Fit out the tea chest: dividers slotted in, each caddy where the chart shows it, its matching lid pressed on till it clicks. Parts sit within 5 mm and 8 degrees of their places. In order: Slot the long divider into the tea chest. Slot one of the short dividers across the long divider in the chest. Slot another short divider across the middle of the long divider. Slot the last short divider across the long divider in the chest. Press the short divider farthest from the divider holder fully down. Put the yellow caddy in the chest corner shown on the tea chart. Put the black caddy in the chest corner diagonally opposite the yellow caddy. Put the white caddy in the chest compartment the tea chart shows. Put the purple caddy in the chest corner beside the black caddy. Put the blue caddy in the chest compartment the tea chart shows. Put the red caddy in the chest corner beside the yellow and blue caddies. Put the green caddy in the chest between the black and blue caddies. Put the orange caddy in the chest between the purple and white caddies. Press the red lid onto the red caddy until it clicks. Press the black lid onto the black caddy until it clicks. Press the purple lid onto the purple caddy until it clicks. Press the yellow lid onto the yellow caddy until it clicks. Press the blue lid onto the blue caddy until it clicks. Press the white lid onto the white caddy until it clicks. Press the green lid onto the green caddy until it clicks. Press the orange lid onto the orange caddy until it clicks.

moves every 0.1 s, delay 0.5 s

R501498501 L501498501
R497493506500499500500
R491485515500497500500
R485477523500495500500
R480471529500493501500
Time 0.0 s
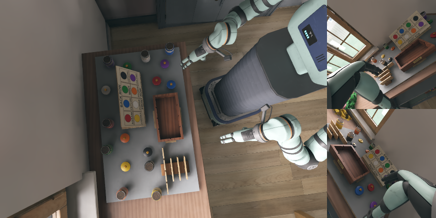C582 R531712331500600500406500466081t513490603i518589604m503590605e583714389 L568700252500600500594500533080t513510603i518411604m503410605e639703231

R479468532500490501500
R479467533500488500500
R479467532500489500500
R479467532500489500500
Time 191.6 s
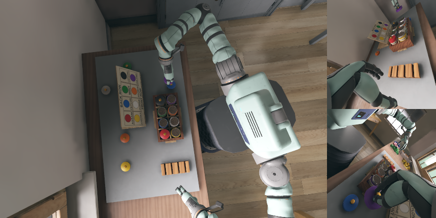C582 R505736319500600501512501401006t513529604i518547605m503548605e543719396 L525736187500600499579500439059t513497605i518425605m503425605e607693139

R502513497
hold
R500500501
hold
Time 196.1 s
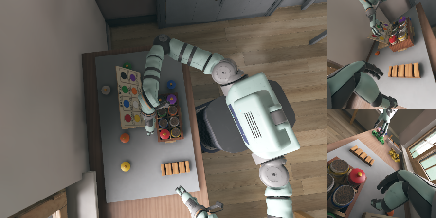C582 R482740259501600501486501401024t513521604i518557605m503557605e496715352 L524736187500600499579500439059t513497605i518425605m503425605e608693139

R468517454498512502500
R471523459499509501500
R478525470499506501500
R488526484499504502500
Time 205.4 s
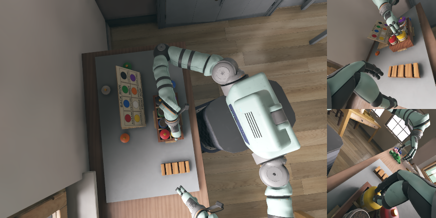C582 R514749255505600496519495402006t513529604i518547606m503549605e496726349 L525736187500600500579500439059t513497605i518425605m503425605e607694139

R499475519500496500500t500495500i500508499
R499477533500494500500i500504500
R498484547500491501500
R496491555501488502500e530487547
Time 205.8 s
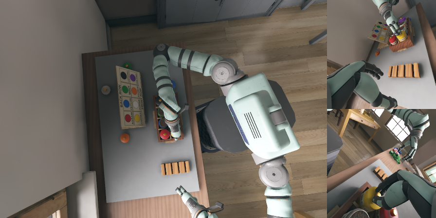C582 R514748255505600495519495402011t513527604i518549606m503551605e496726349 L525736187500600500579500439059t513497605i518425605m503425605e608694139

R496498558502487502500e535488545
R496503559502486502500t500500501e540484543
R497508558503485502500e541483538
R497512557503485502500e540483531
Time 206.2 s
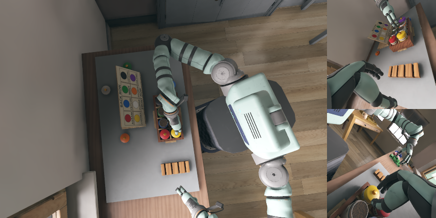C582 R513739266504600495525494403024t513521604i518558605m503557605e499718357 L525736187500600500579500439059t513497605i518425605m503425605e608693139

R497517556502486501500e536499525
R497522554502487500500e529518518
R498528546502490500500e523525512
R499531536501493500500
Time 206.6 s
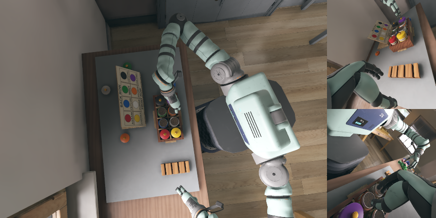C582 R511739291501600497544497410024t513521604i518558605m503558605e515711378 L525736187500600500579500439059t513497605i518425605m503425605e608694139

R500528522501496500500
R500523509
R500513502
R501503501
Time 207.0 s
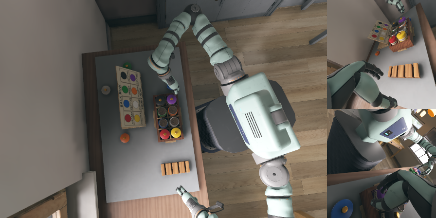C582 R509747314500600499561499421024t513521605i518558605m503558605e531712390 L525736187500600500579500439059t513497605i518425605m503425605e608693139

hold
hold
R501505502
R500511503
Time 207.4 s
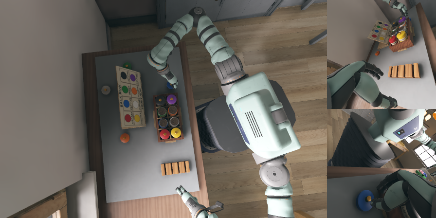C582 R508759322501600499565499424024t513521605i518558605m503558605e538721393 L525736187500600500579500439059t513497605i518425605m503425605e608693139

R500513502
R501513500
R502510500
R501505500
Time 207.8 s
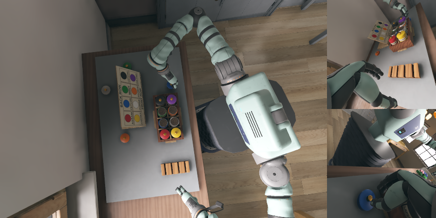C582 R508760323500600499565500424024t513521605i518558605m503558605e538722393 L525736187500600500579500439059t513497605i518425605m503425605e608693139

R501502500
hold
hold
hold
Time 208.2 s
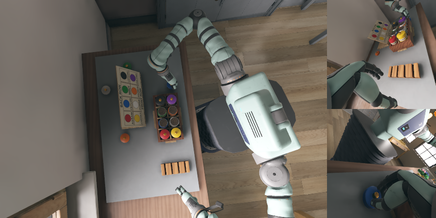C582 R508766323500600499565499424024t513521605i518558605m503558605e539725393 L525736187500600500579500439059t513497605i518425605m503425605e608693139

Rt500506500i500496500m500495500
hold
Rt500501500i500495500m500495500
Ri500495500m500495500
Ri500501500m500495500
Ri500501500m500495500
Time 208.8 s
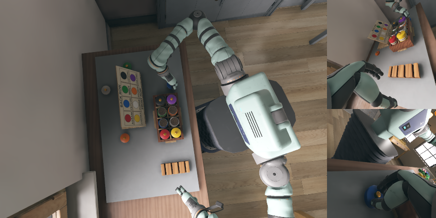C582 R508767323500600499565499424024t513521605i518558605m503558605e539727392 L525736187500600500579500439059t513497605i518425605m503425605e608693139

Rt500503500i500499500m500499500
Rt500508498i500495499m500499499
hold
Rt500506498i500496499m500498499
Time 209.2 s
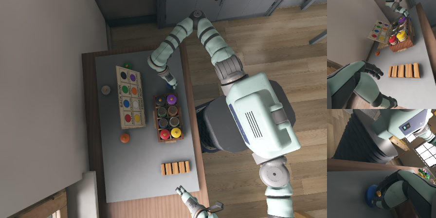C582 R508767323500600500565499424016t513523605i518552605m503552605e539727392 L525736187500600500579500439059t513497605i518425605m503425605e608693139

R501492500
R500481500501502500500t500502500
R496469496501505500500t500503499i500497499
R491458489500509500500t501504499i500496499
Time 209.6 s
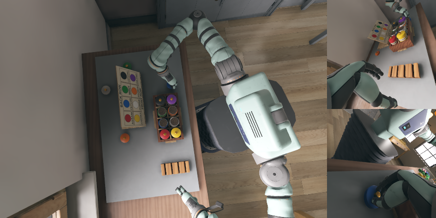C582 R508767323500600500565500424011t513526604i518551605m503549605e539727392 L525736187500600500579500439059t513497605i518425605m503425605e608693139

R485454480499513500500t501506498
R480457471500517500500t501506498i499496499m500498499
R478462463500520500500t501507498i499495498
R480467458499522501500t501507498i499494498m500497499e473476482
